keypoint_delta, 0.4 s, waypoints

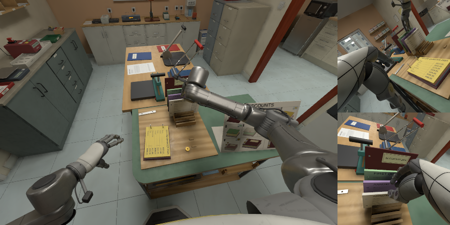R 82 494 584, -27 96 6, 29 2 96, 18, tips 18 47 133, 25 80 135, 6 81 135, -12 79 131. L -240 540 245, 16 89 42, -32 45 -83, 104, tips 9 10 133, 25 -112 135, 6 -113 135, -11 -113 131. Base. Head -10 48. Camera 1603, 0 74 67, 100 0 0

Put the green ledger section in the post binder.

R491486535549510548525491540t500501499r500500501 L500500499500500501498500502 B500500500 E499500
